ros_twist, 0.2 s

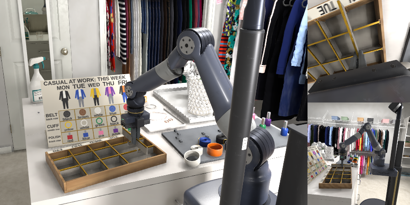R 499 216 985, -1 0 -100, 15 -99 0, 3. Base. Camera -624 626 1592, 86 -37 -34, -39 -92 3

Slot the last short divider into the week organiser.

twist: {linear: {x: 0.000, y: 0.000, z: 0.000}, angular: {x: 0.00, y: 0.00, z: 0.00}}
gripper: {position: 0.000}
cmd_vel: {linear: {x: 0.000, y: 0.000}, angular: {z: 0.00}}
